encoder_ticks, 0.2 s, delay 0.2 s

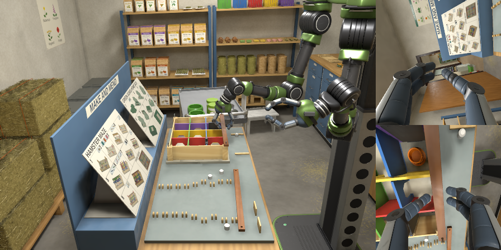R joints -18 11 98 -13 -74 -161, 563 -90 1008, -5 -2 -100, -100 4 5, 30, tips 0 -24 145, 12 23 147, -12 23 147. L joints 60 8 130 40 -99 -57, 478 510 1322, 99 -16 0, 5 33 -94, 12, tips 0 15 145, 12 -14 147, -12 -14 147. Torso joints 781. Base. Camera 734 1461 1710, 2 -91 -40, -100 0 -4
1844,2171,3160,1896,1208,220,30,0,-24,145,12,23,147,-12,23,147,2734,2143,3532,2507,927,1397,12,0,15,145,12,-14,147,-12,-14,147,781,0,0,2048

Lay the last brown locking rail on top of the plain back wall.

1742,2212,3154,1836,1149,317,31,0,-24,145,12,23,146,-12,23,146,2734,2143,3532,2507,927,1397,12,0,14,145,12,-14,147,-12,-15,146,781,0,0,2048
